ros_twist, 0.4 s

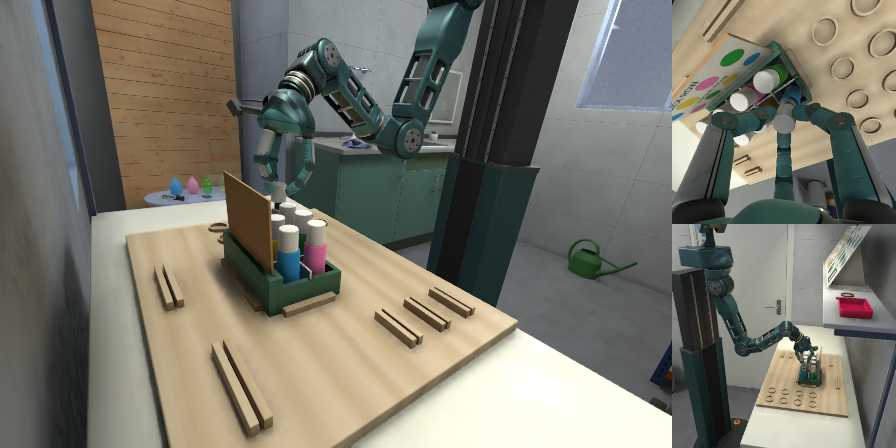R 479 174 1017, 13 13 -98, -70 -68 -19, 22, tips 0 -19 152, 17 10 152, -17 10 152. Base. Camera 536 728 1158, -27 -89 -35, -96 27 8

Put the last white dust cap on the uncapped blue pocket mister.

twist: {linear: {x: 0.001, y: 0.001, z: -0.052}, angular: {x: -0.03, y: 0.02, z: 0.00}}
gripper: {position: 0.008}
thumb: {thumb_x: 0.000, thumb_y: 0.000, thumb_z: 0.000}
index: {index_x: 0.000, index_y: 0.000, index_z: 0.000}
middle: {middle_x: 0.000, middle_y: 0.000, middle_z: 0.000}
cmd_vel: {linear: {x: 0.000, y: 0.000}, angular: {z: 0.000}}
